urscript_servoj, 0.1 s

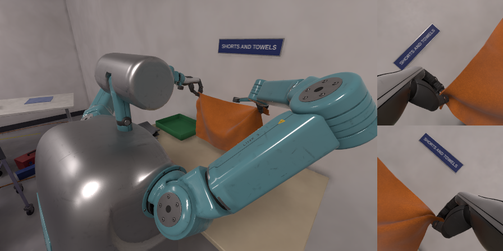R joints -27 146 49 103 63 -36 79, 636 -144 1193, 49 10 -86, 85 18 50, 2, tips 17 41 122, 16 59 125, 4 56 124. L joints 129 53 -98 103 60 -52 50, 638 227 1192, 51 -4 -86, -84 21 -51, 0, tips 19 -40 123, 22 -56 125, 5 -51 124. Torso joints 253. Base. Camera -83 -407 1438, 65 63 -42, 71 -71 2
servoj([-0.4745, 2.5562, 0.8492, 1.7898, 1.0935, -0.6345, 1.3843]) # right
rq_move(250) # right
set_thumb([0.017, 0.041, 0.122]) # right
set_index([0.016, 0.059, 0.125]) # right
set_middle([0.004, 0.056, 0.124]) # right
servoj([2.2539, 0.9263, -1.7188, 1.8004, 1.0514, -0.9070, 0.8724]) # left
rq_move(255) # left
set_thumb([0.019, -0.040, 0.123]) # left
set_index([0.022, -0.056, 0.125]) # left
set_middle([0.005, -0.051, 0.124]) # left
set_torso([0.253])
set_base([0.000, 0.000, 0.0000])

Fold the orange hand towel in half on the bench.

servoj([-0.5827, 2.5615, 0.9057, 1.7008, 1.0546, -0.6203, 1.3413]) # right
rq_move(255) # right
set_thumb([0.019, 0.063, 0.112]) # right
set_index([0.019, 0.039, 0.117]) # right
set_middle([0.004, 0.049, 0.121]) # right
servoj([2.2162, 0.8865, -1.7272, 1.7108, 1.0326, -0.8469, 0.8498]) # left
set_thumb([0.019, -0.067, 0.111]) # left
set_index([0.020, -0.037, 0.117]) # left
set_middle([0.005, -0.045, 0.121]) # left
